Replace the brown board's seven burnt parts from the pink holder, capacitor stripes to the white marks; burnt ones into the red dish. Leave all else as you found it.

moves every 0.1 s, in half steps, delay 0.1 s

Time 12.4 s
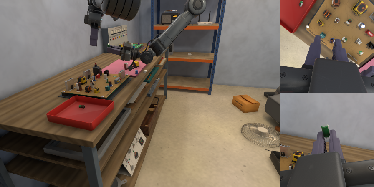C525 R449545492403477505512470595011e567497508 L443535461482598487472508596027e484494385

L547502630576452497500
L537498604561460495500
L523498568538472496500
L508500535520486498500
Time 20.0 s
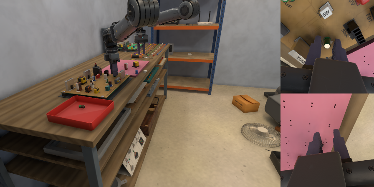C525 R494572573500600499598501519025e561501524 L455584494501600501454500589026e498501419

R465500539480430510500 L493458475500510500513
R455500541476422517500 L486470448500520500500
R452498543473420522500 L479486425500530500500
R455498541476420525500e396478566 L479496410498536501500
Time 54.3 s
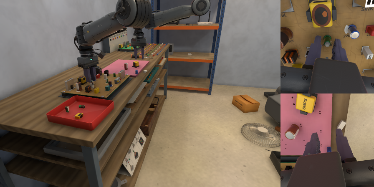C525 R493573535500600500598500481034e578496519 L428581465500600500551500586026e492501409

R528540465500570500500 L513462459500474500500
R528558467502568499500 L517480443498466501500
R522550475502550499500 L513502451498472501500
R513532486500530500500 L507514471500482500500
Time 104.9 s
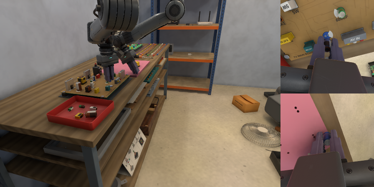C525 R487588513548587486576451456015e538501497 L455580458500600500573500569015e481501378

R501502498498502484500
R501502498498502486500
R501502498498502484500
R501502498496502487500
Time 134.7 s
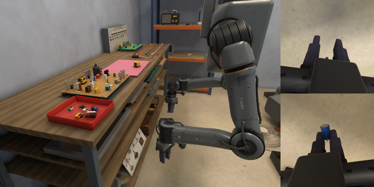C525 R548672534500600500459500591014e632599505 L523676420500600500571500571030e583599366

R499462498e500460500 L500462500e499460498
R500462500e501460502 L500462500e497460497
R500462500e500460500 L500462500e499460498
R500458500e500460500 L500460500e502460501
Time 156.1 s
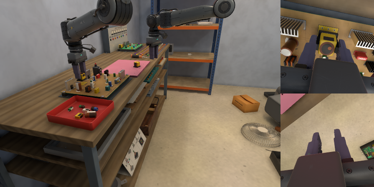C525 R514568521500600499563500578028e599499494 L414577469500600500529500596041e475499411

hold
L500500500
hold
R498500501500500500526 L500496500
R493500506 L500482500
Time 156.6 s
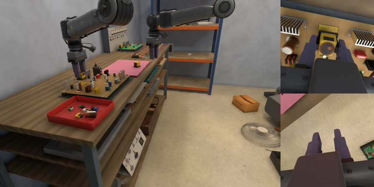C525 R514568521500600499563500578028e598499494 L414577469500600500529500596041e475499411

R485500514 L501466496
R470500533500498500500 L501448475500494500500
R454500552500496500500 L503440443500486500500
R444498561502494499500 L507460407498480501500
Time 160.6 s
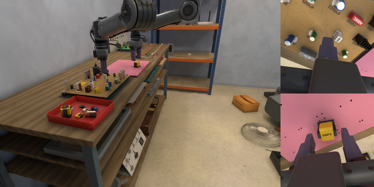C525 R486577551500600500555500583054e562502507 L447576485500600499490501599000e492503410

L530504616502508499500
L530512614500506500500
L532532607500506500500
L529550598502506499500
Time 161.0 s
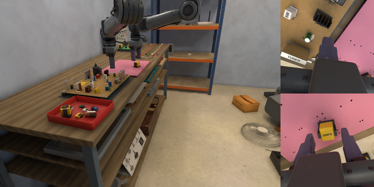C525 R486577552500600500555500583054e562502507 L453580510500600499495501600000e483498431

L519546569502504499500
L511530539
L506522515
L503518503
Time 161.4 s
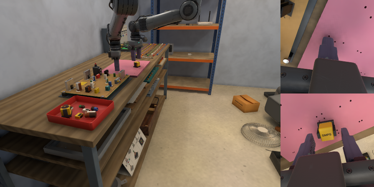C525 R486577551500600500555500583054e562502507 L456588521500600500497500600000e481491445

L500514500
L499510498
L503512495
L504514491
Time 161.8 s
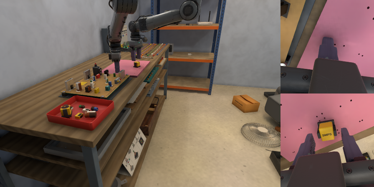C525 R486577551500600500555500583054e562502507 L456590521500600500497500600000e480490446

L506520484
L507528479
L508532475
L510536475
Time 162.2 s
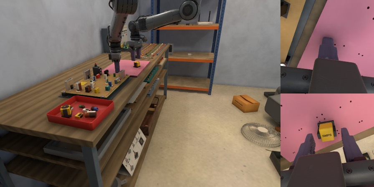C525 R485577552500600500555500583054e562501507 L456590521500600501497499600000e481491445

L509536473
hold
hold
R507504490500502500500
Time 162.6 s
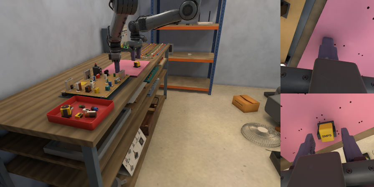C525 R485577552500600500555500583054e562501507 L456590521500600502497498600000e481492444

R511508487
R509520489
R507532494
R505538495
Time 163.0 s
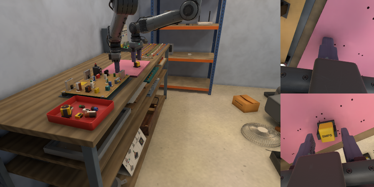C525 R486582551500600500556500583054e562502507 L456590521500600502497498600000e481492444

R505536495
R503528495
R503516495
R505508495
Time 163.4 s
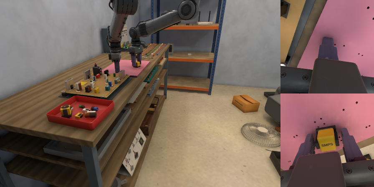C525 R486587551500600500556500583054e560501507 L456590521500600502497498600000e481492444

hold
hold
R504502493500500500460
R505502495500500500460
R505502495500500500460
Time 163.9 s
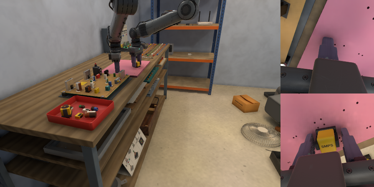C525 R486588551500600500556500583054e560501507 L456590521500600502497498600000e481492444

hold
hold
R503500495500500500460
R505500496500500500490
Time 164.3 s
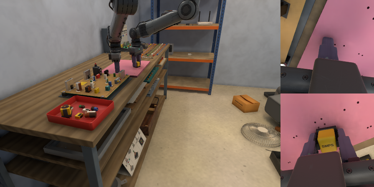C525 R486588551500600500556500583041e560501507 L456590521500600502497498600000e481492444

R505500496500500500490
R505500496500500500490
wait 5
R506500498496500501500
R506498500495500504500
R509496502491500505500
R510496506488500508500
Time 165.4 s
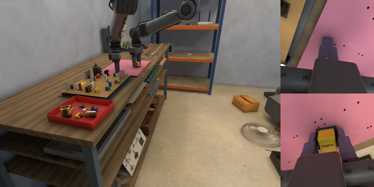C525 R486588551499600499556502583042e560501507 L456590521500600502497498600000e481492444

R513494509486500508500
R513492511486500508500
R516492514488502508500
R516492514490502507500
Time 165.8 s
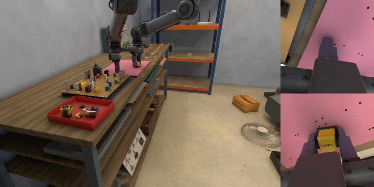C525 R486587551494600492555510583043e558501504 L456590521500600502497498600000e481492445

R516492514
R516492514
hold
hold
R517492516494502502500
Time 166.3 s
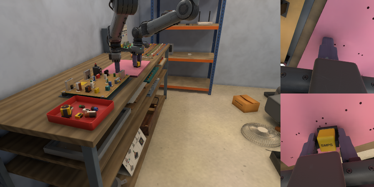C525 R486587551493599490555512583043e558501504 L456590521500600502497498600000e481492445

R517490518
R518490520494502502500
R518490520
hold
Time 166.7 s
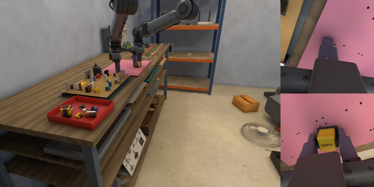C525 R487587551492599488555514583044e557501504 L457590521500600503497497600000e481492445

hold
R516488520
hold
R517488522
R517488522
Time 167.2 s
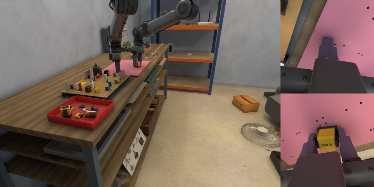C525 R487587551492599488555514582044e557501504 L457590521500600503497497600000e481492445

R517490522499502502500
hold
hold
R517490522
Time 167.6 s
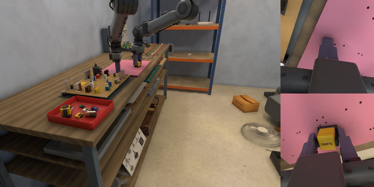C525 R487586551492599488555515582044e557501503 L457590522500600503497497600000e481492445

R517490524
R520490526497502503500
R520488526
hold
hold
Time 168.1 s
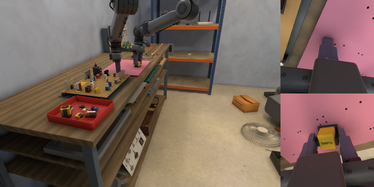C525 R487586552491599486554517582043e557501503 L457590522501600503497497600000e482492445

hold
R517492522
R516494520501502498500
R514494519505502496500
R511496516507502496500
R510498512507504496500
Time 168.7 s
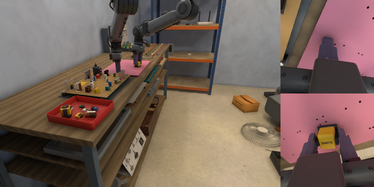C525 R487586552493599489555513583043e558501504 L457590522500600503497497600000e481492445

R507500509507504496500
R504502505507502494500
R502502501509502493500
R500504500507502496500
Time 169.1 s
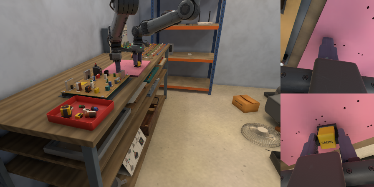C525 R488586552497600494555507583042e560501506 L457590522500600503497497600000e481492445

R500504500504502499510
hold
hold
hold
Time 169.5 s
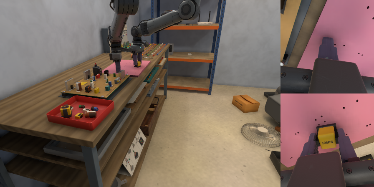C525 R488586552498600496556505583041e560501506 L457590522500600503497497600000e481492445

hold
hold
hold
R502506491
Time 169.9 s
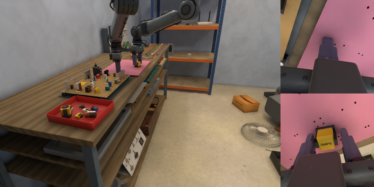C525 R487586553498600497556504583051e560501506 L457590522500600502497498600000e481492444

R500508492
R500508492
R500508492
hold
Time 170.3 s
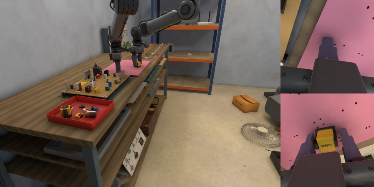C525 R487587553498600497556504583051e559501506 L457590522500600502497498600000e481492444

hold
R500502494500500500460
R502504491500500500460
R502504491500500500460
hold
R503502497500500500460
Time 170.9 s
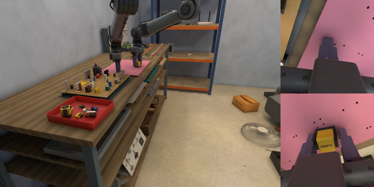C525 R487588552498600497556504583042e559501506 L457590522500600502497498600000e481492444

R507502504500500500490
R509502504500500500490
R509502504500500500490
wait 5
R510500507496500501500
R513498509495500504500
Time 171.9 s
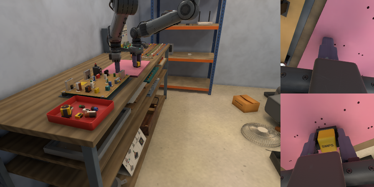C525 R486588551498600497556504583042e559501506 L456590521500600502497498600000e481492444

R513498511491500505500
R516496514488500508500
R519494516486502508500
R520492519486502508500
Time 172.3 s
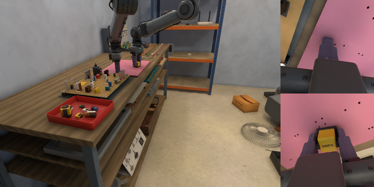C525 R486587551495600493555509583043e558501505 L456590521500600502497498600000e481492445

R522490521488502508500
R523490523490502507500
hold
hold
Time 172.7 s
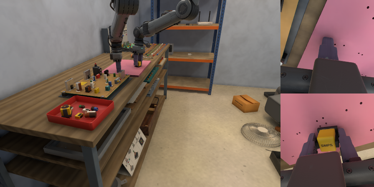C525 R488587552491599486555517582044e557501503 L458590523501600504497496600000e482492445

hold
R509492516
R509490516
hold
hold
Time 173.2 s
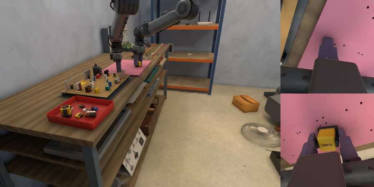C525 R488587552491599486554517582044e557501503 L458590523501600504497496600000e482492445

R509492516
hold
hold
R509492518
R510490520
hold
R512490522
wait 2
R513490523
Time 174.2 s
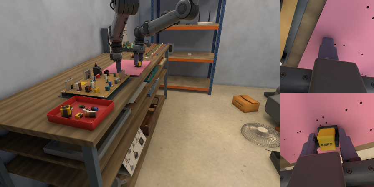C525 R488587552491599485554517582044e556501503 L458590522501600504498496600000e482492445

R513488525
hold
R516488527
hold
hold
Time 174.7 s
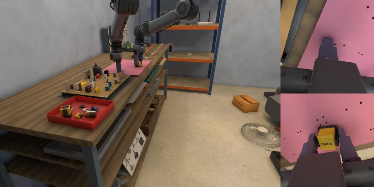C525 R488586552490598485554518582044e556501503 L458590522501600504498496600000e482492445

hold
R516492527502504499500
R513492525
R512494522505502496500
R509496518507502496500
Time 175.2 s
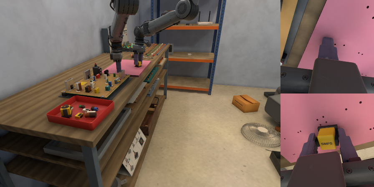C525 R488586552491599486555517582044e557501503 L458590522501600504498496600000e482492445

R509496516509502495500
R506500513509502495500
R503502510507502496500
R502504506507502496500
